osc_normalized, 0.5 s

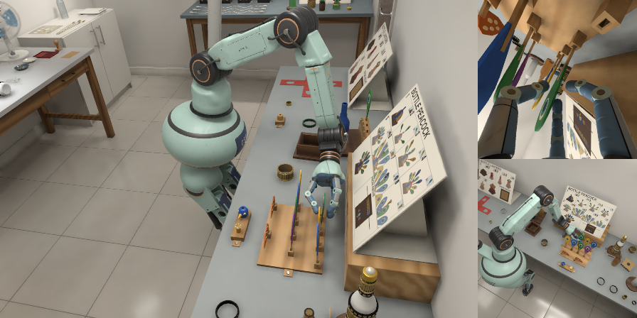R 410 -420 887, -1 -91 -41, 100 0 0, 31, tips 0 -24 146, 20 12 146, -20 12 147. Base. Camera 400 -1211 1650, -23 77 -59, 97 23 -8

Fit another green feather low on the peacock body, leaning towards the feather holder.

[-0.056, 0.010, 0.013, 0.000, 0.000, 0.000, 0.74, 0.000, 0.027, 0.000, -0.027, -0.015, -0.001, 0.028, -0.014, -0.001, 0.000, 0.000, 0.000]
